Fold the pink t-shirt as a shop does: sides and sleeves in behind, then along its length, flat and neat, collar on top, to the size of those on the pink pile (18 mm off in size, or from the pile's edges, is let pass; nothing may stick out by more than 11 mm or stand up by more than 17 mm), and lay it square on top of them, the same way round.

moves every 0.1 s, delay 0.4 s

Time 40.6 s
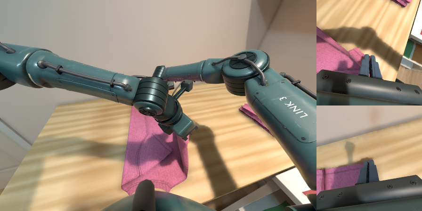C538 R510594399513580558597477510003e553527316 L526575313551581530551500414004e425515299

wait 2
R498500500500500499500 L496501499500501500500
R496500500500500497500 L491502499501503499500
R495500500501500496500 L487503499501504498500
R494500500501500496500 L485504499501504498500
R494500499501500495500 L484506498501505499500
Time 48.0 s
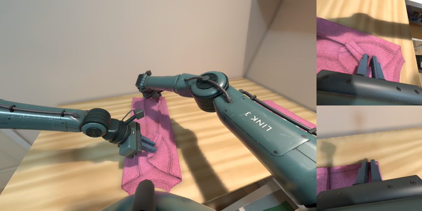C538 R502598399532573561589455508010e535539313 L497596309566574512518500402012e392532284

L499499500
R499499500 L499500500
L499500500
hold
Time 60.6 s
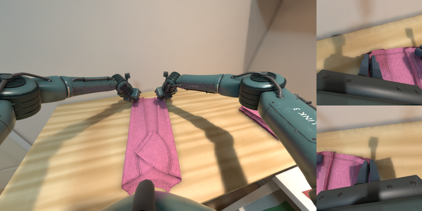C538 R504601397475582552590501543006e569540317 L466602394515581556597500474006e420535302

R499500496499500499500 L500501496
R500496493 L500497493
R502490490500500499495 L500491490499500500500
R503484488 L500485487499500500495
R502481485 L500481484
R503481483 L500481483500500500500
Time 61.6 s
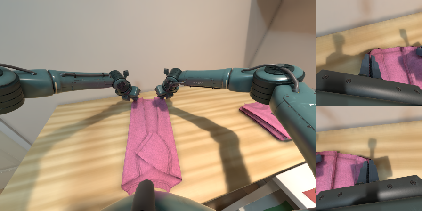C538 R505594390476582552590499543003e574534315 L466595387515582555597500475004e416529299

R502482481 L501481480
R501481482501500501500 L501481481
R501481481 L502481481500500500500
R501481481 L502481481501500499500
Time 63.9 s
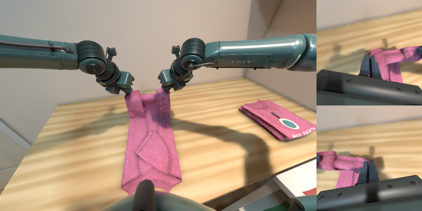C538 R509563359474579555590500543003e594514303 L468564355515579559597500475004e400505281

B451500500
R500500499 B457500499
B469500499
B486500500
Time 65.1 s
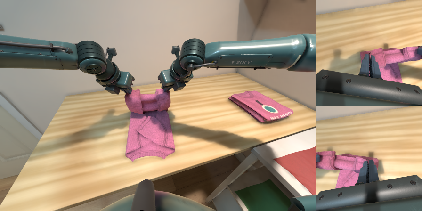C538 R509563359474579555590500543003e594514303 L468564355515579559597500475004e400506281

R501504497 L500504497
R501508494 L500508494
R502512491501500501500 L500511491501500500500
R502514489 L500514489
R503516487501500501500 L500516487501500499500
R503517486 L500517485501500499500
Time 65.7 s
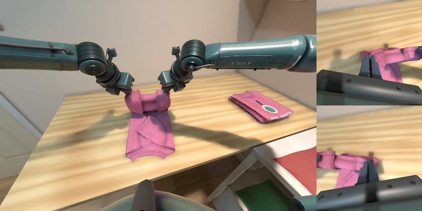C538 R509564358474579555590500543003e594515303 L468565354515579559597500475004e399506281

R503517485501500500500 L500517484501500500500
R503517484502500501500 L501517484502500500500
R502517484 L501517484
R502516484501500501500 L500516484501500499500e496504499
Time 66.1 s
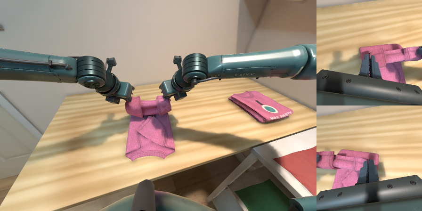C538 R510570353473578556590500543003e596517303 L469571349516578560597500475004e398508281

R503516484502500500500 L500516484502500499500e496506500
R503515483502500501500 L500515484
R502515483502500501500 L500516483502500500500
R502515483502500501500 L500515482502500500500
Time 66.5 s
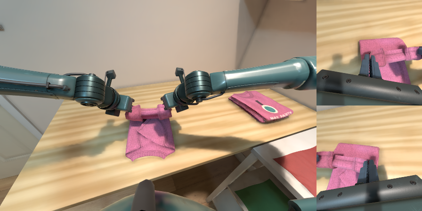C538 R511577347472576558590500543003e599521302 L469578343516576562597500475004e395511281

R502514482 L501514482502500500500
R502514482501500500500 L501514482
R502513483501500500500 L501513483501500500500
R502511484501500500500e501506501 L501511484
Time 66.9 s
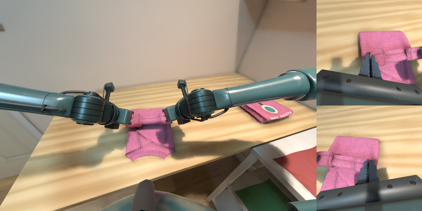C538 R512584340471574561590500543003e601525302 L469585336517574565597500475004e394515281

R501509487501500501500e499504501 L501509487501500500500e501505503
R500506490 L501506490
L501503495
R501501498
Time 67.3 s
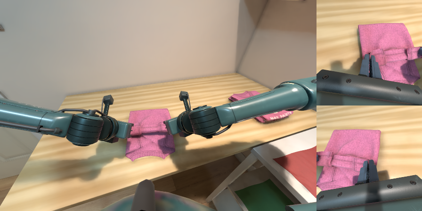C538 R513590332471573562590500543003e601529303 L470591328517573566597500475004e393520282

hold
R500500500
hold
L499500499
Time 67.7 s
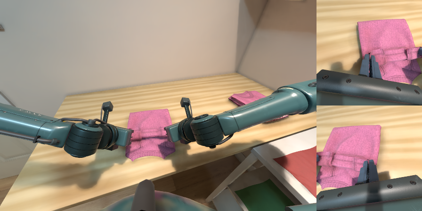C538 R513592329470572563590500543003e601530303 L470593325517572567597500475004e393521283

R500500498 L500501498
R500501495 L501501497
R499501494 L501501496
R499501493501500499500 L501501496
R499501493 L501501496
R499501494 L501501496
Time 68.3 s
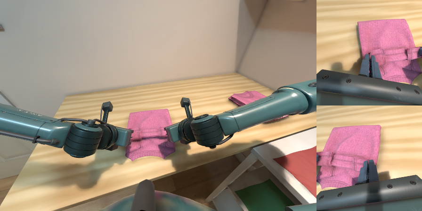C538 R513592329470572563590500543003e601530303 L470593325517572567597500475004e393522283

L501500498501500500500
hold
L500500500
hold
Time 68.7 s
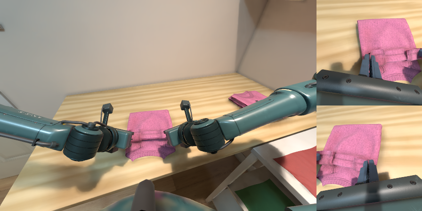C538 R513593326471572563591499543003e600531304 L471593323517572567597500475004e393522284

hold
hold
hold
hold
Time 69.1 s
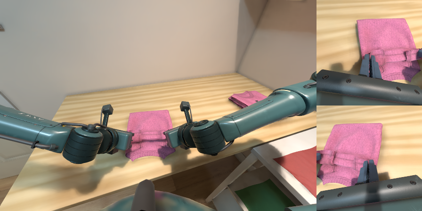C538 R513593325471572563590499543003e599531305 L471593322517572568597500475004e393522284

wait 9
R500500500500499500510 L500500500500500500510
R500500500500499500513 L500500499500500500513
R501499499
R500499499499500500510 L500499499499500499509
R500499499
R500500499500500500508 L500499499500500500508
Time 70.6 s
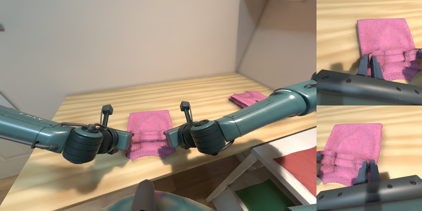C538 R513593325470572563590499543013e600531304 L471593322517572568597500475014e393523284

hold
R500500499
hold
hold
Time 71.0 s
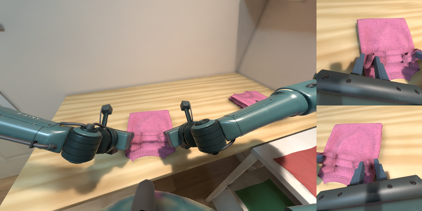C538 R513592325470572563590500543030e600531304 L471593322518572567597499475030e393522283

hold
R501495500498498500500 L500494499498503501500
R501489499496496499500 L500488499496505501500
R501484499495494498500 L500483499495507502500
R501483500494492497496 L500483499494509502496e497478485
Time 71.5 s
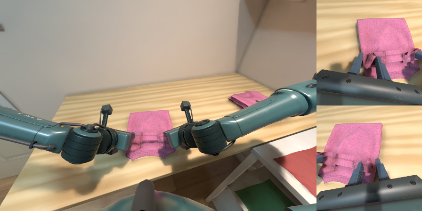C538 R513592324470572563590500543033e600531304 L471593322518572567597500475033e393522284

R500488501494490496500 L501488501493510503500
R500494503494489495491 L501494503493511504493
R498499508494488495500 L502498507493512504500
R496500512494488495494 L503499511494512504495
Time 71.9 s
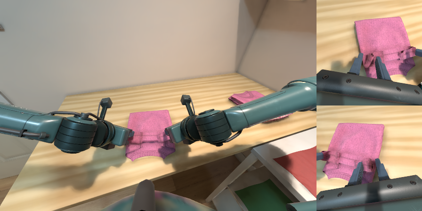C538 R513587324468576556587500550033e603527302 L471588321521576561594500467033e391517280

R495501515494488494500 L504500514494512504500
R494501517494489494494 L505501516494512504494
R493501517495489494500 L506501517494512504500e514495510
R493501516495488495497 L506501516494512505496
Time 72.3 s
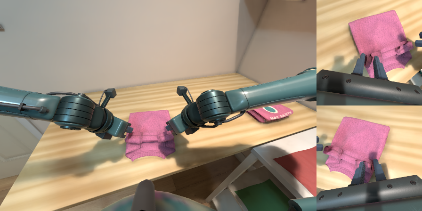C538 R513585326465583543577500563019e605522298 L471585323526583549588501452019e391510276

R494501514495488495500 L505501514494512505500
R494502511495488494500 L505502510494512504500
R494506507496489495500 L505506507495511504500
R496511504497491496500 L505511504496509504500
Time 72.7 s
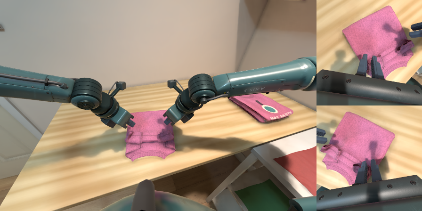C538 R510585333466589530565499576007e601519301 L474586330528589536578501437008e396508279

R497517502498492497500e489504507 L504517503498508503500
R497520501498493497500 L503522502498507502500
R497519500499494497500 L502521501499506502500
R498515500499496498500 L502516500499504502500
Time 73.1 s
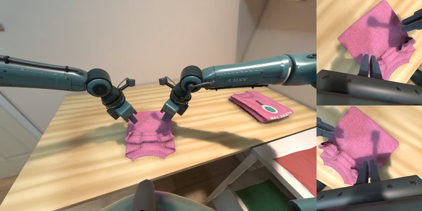C538 R507587337469593518552501586007e595520305 L476588334527593523566500425006e400510284

R499508500500498499500 L501508500e504501503
L500503500e503498501
hold
hold
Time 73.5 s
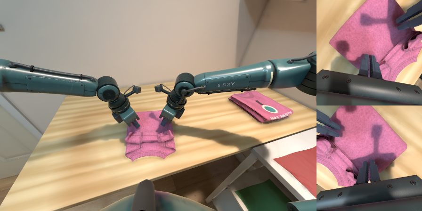C538 R506595337472595513543500590007e591523307 L477596335525595518559500419006e403515289

hold
R500500497 L500500497
R500500494 L500500494
R501500491 L500500491500501500500
R501500489 L501500489
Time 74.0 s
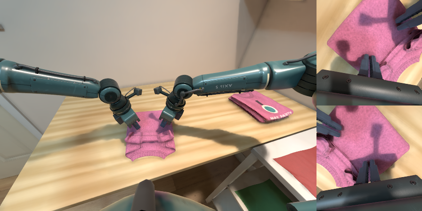C538 R506596338472595513542500591007e590524308 L477597335525595518558500419006e405515290

R501500487 L501500487
R501501485 L501500485
R501501485500499500500 L501500485
R501501485 L502500484
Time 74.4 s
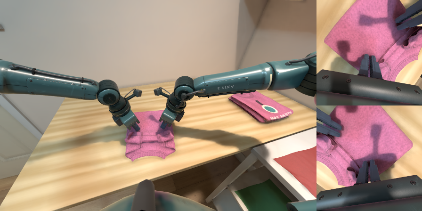C538 R506596335472595513542500591007e591523308 L477597332525595517557500418006e404515289

R502500484 L502501484
R502500484 L501501484e500494497
R502501484 L501501484e500493497
R501501484500500500497 L501501484
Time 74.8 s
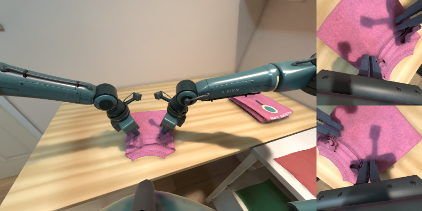C538 R507596329472595513542500591007e592523307 L478597326525595518557500418006e403513288

R501501485 L501501484
R501501485 L501501485
R501501484500500500506 L501501485
R501501484e501497499 L501501484
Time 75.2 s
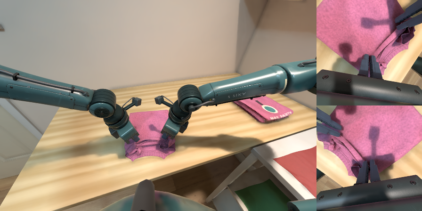C538 R507597322472595513542500591007e594522306 L479598319525595518557500418006e402511287

R502501484e502495498 L501501484
R502501484 L502501484
R501500485 L502501484
R501500485 L501500485
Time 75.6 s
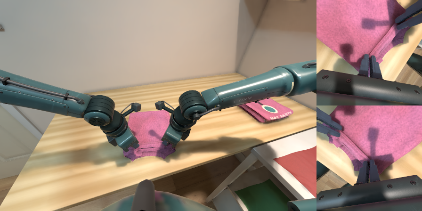C538 R508597316472595513542500591006e595522305 L479598313525595518557500418006e402510286

R501500486 L501500486e502496499
R501500488 L501501488e502496500
R501501490 L501501490
R500501493 L500501493
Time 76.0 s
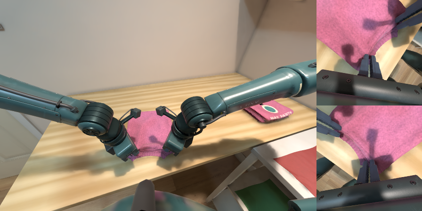C538 R509597308472595513542500591006e595520305 L480598305525595518557500418006e402509285

R500501496499500500500 L500500496
hold
hold
hold
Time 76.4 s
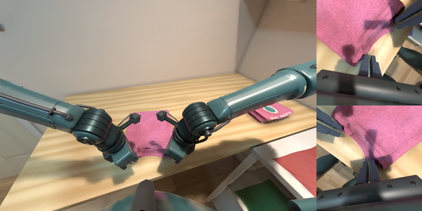C538 R509598303472595513542499591006e595520305 L480599301525595518558500418006e402508285

hold
hold
hold
L500500501
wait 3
R502494501500502500500 L499494500
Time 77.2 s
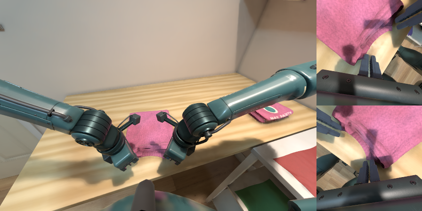C538 R509598303472595513542500591006e595521305 L480599300525595518557500418006e402508285

R503487502500504500504 L497488500500501499503
R504483502500505499500 L496483500501501499500
R504482502499506498505 L495481501501501499503
R505483503499507498500 L495482502501501499500
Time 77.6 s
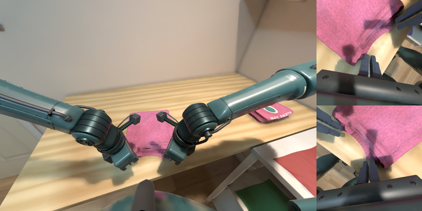C538 R509598303472595513542500591006e595521305 L480599300525595518557500418006e402508285

R505485504499508499500 L496484502501502498500
R505489505499510499500 L497488502501502498500e492497490
R506492505498512499503 L498492503501503499504e494498493
R506493505498513499500 L498494503500503499500e495500494
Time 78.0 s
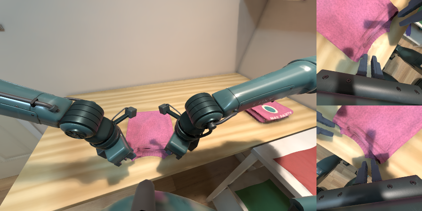C538 R511590304475596514549500587011e596517303 L478591301527595518556500417011e398506280

R506494506498514499500e500492496 L498494504500503498500
R506494506498514499500 L498493504501503498500
R506494506497515499505 L498493505501503499504
R506494507497516499500 L498494505501503499500
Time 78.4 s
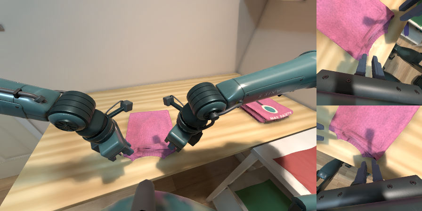C538 R513586306478596516562501578014e598514301 L477587302530594518553500415015e394505276

R506494507498516498500 L498495505501504498500
R506495506498515498500 L498495505501504498500
R506495507497515499504 L498495506501503498504
R506496507497516499500 L499496506501503498500
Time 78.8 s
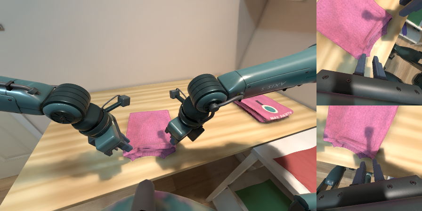C538 R516583308483597516578503562019e598511299 L476583303533593518549500413019e392505273

R506497508498516499500 L499496506501503499500
R505497507498516499500e497494499 L498496506500504499500
R505497507497516499504e496494499 L499497506500504498504
R504497507497515499500 L499498506501503498500
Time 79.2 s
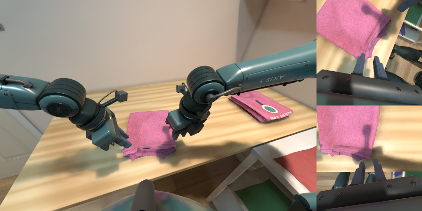C538 R519581311489598515590504543023e598510299 L475581306536592517544499410023e389507272

R504498507498515499500 L499498507501503498500
R503499507498516499500 L499498507501503498500
R502499507497516498504 L498498507501504499504
R502499508497515498500 L499498507501504499500
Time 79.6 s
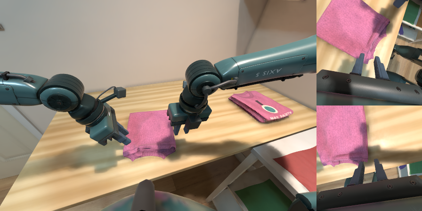C538 R521579314494599514598503520027e597508298 L475580308539591516539499408027e387509271

R502499508498515499500 L499499507501503498500
R501500507498516499500 L499500507501503498500
R500500506498516499503e492495502 L499500507501503498503
R500500507498516498500 L500500507500503498500
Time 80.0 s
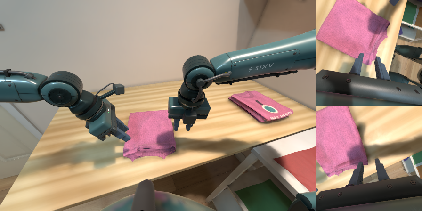C538 R522579317499599511600502496031e595507299 L474579311542590515534500406031e386512271

R499499507499515498500 L500500507499503498500
R499500507500515498500 L500500507498503498500
R499500508500516498500 L500500507498502498500
R499500508500516497500 L500500508499502498500
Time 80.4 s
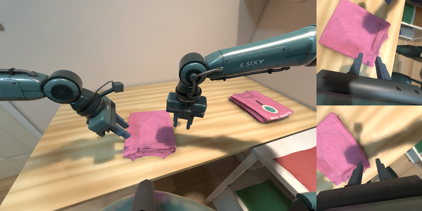C538 R522579320502600507596500473034e592506300 L474579314545588514530500405034e385514271

R498500507500516497503 L500500508499503498503
R498501507500516498500 L501500508498503498500e503502505
R498501507500515498504 L501500508499502498505
R497500507499515498500e487496503 L501500509499502499500
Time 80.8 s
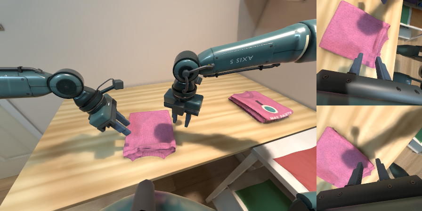C538 R522579324507600505587497451034e588505301 L474579317548587510526496404034e385517272

R496500507499516497500 L501500509499503498500
R496500508500516497500 L501500509498503498500
R496501508500515498500 L501500509498502498500
R496501508500515498500 L502500509499502498500
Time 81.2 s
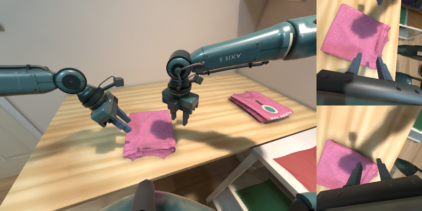C538 R521579327511599502573493433039e584504303 L474579321551586506522494403039e386518274

R496501507500516498503 L501501509499502498503
R496501507500515498500 L501500509499503498500
R495501507499514498503 L502500509499503498500
R495501507499513498500 L502501508499502499500
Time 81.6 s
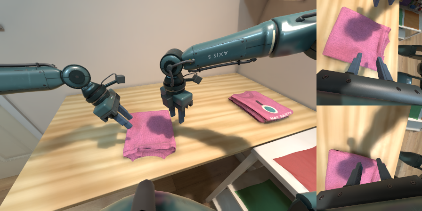C538 R519579330515599498555490417039e578503305 L474579325553584502518491402039e387521277

R495502506500512498500 L501501508499501499500
R496502505500511498500 L501500507499502499500
R496501505500510498500 L501500506499502499500
R496501505500509499500e491498500 L501500506499501499500
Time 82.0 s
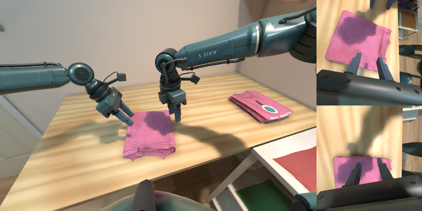C538 R517579333517598493535488407042e573504306 L475579328556583498514489402042e389523280

R496501504500508499503e491498500 L502500505499501499503
R496500503500507499500 L502500504499501499500
R497501502500506499500 L501500504500501499500
hold
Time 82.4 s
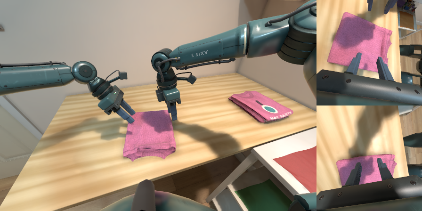C538 R515580335519598490521486403042e569505308 L475580331557582496511487401042e391525282

R500500501
hold
hold
hold
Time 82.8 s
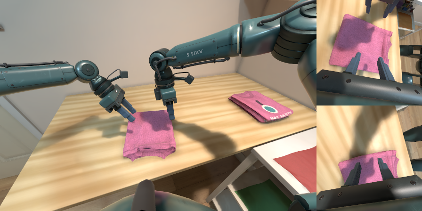C538 R513580336519597488510486401045e566505308 L476579333558581494509486401045e392526283

hold
B505500500
B517500500
B533500500
B545500500
B548500500
B543500501
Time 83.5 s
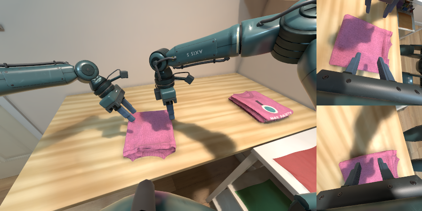C538 R514580337519597488510486401045e566505308 L476579333558581494509486401045e392526284

B531500501
B515500500
hold
hold
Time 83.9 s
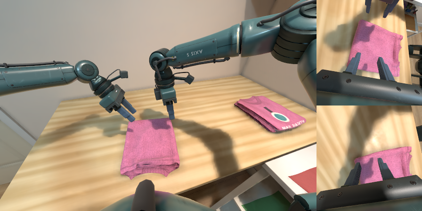C538 R514580336519597488510486401045e566505308 L476580333558581494509486401045e392526283

hold
hold
hold
L500500500
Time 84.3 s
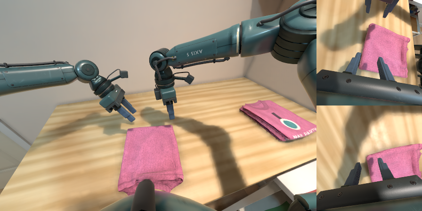C538 R514580336519597488510486401045e566505308 L476580333558581494509486401045e392526283

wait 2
R499506500500500500497 L500506501500500500497
R497513501 L500512502500500500496
R496519502499500500497 L500518502499500500500
R497521501499501500497 L500521502
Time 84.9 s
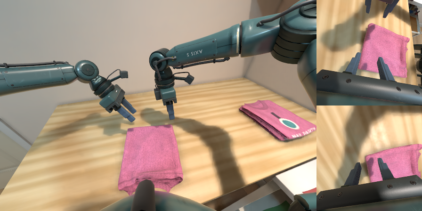C538 R514580336519597488510486401045e566505308 L476579333558581494509486401045e392526283

R497522501 L500523502
R498522500499500500500 L500522501499500499500
R499522500 L500522500e502508503
R500521500 L500522500500500500497
